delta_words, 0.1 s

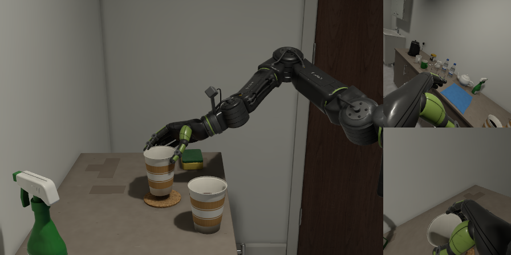R -83 426 1033, -56 55 -62, -75 -3 66, 76, tips 16 1 125, 21 92 126, 4 92 125, -12 88 122, -27 89 109. L 423 178 642, -76 52 39, 51 10 85, 96, tips 15 12 123, 21 -106 124, 4 -106 125, -13 -107 122, -28 -104 102. Camera 556, 0 32 95, 100 1 0

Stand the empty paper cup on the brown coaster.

R down 4 near 1 tipaway 0 close 15t500506500i500497500m500497500r500500500l500500500 L down 1 near 1 tipaway 0
